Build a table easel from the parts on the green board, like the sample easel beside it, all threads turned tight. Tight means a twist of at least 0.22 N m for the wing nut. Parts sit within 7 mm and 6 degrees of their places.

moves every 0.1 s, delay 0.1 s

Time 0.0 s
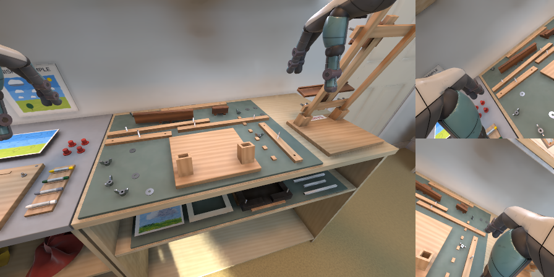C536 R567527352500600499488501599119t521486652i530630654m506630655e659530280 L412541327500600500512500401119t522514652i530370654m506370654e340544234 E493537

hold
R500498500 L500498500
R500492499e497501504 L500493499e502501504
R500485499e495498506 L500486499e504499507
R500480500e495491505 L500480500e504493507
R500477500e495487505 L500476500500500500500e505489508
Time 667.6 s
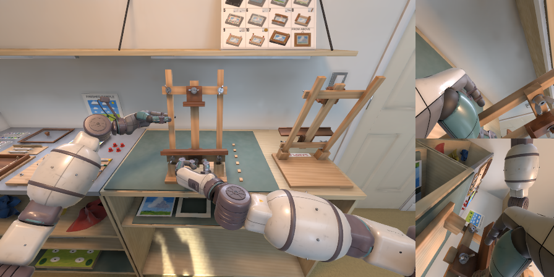C530 R492597374501510600400492502038t521518653i521598655m509554593e627599290 L466567406600500499499474404037t521481653i521402655m509446593e389615281 E500530

hold
hold
R501500495e502498499
R501500486e504500496
R504502476e507504491
R507506468e511508486
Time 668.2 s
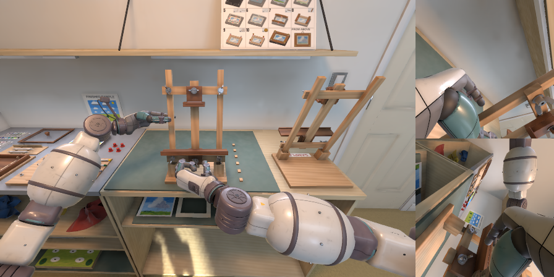C530 R492597370501510600400492502038t521518653i521598655m509554593e628599289 L466567406600500499499474404038t521482653i521402655m509446593e389615281 E500530

R511509466e514509481
R513512467e515509477
R513513472e514508478 L495499499
R510511480e511507483 L487500497
R506507488e507504489 L478498492
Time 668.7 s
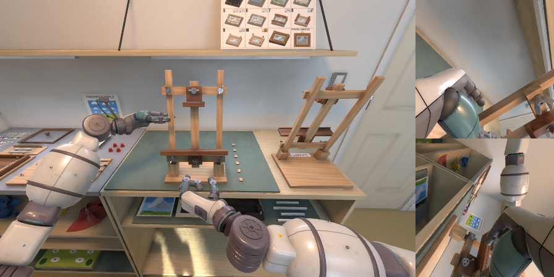C530 R498603353501510600400492502038t521518653i521598655m509554593e634603279 L464567406600500499499474403038t521482653i521402655m509446593e388615281 E500530

Re503502496 L471496486
L469494481
L471494477
L473492475
L474492474
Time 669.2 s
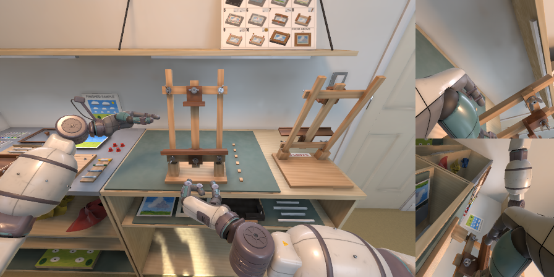C530 R499604351501510600400492502038t521518653i521598655m509554593e637604276 L450564397600500499499474404038t521482653i521402655m509446593e380614273 E500530

L475492473e478496476
L476492473
L479492476
L485495482
L491497489
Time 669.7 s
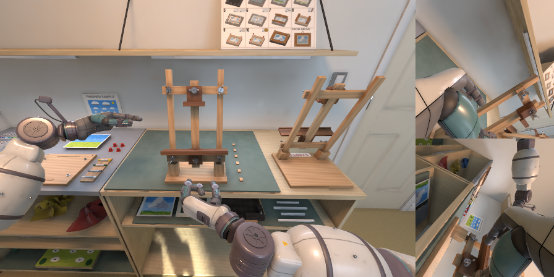C530 R499604351501510600400492502038t521518653i521598655m509554593e637604276 L437560383600500500499474403038t521482653i521402655m509446593e369613260 E500530

hold
hold
hold
hold
hold
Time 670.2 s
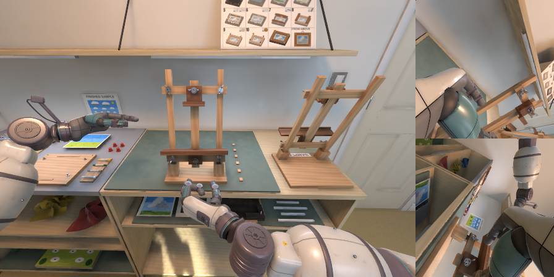C530 R499604351501510600400492502038t521518653i521598655m509554593e636604276 L436559381600500499499474404038t521482653i521402655m509446593e367613258 E500530

hold
L500500500
hold
hold
hold
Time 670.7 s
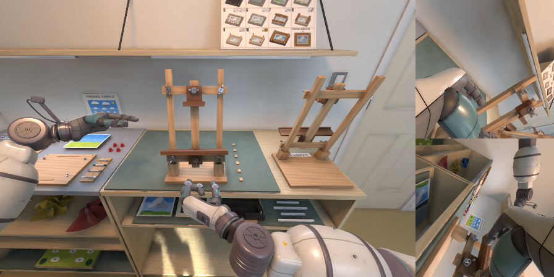C530 R499604351501510600400492502038t521518653i521598655m509554593e636604276 L436559381600500499499474404038t521482653i521402655m509446593e367613258 E500530

hold
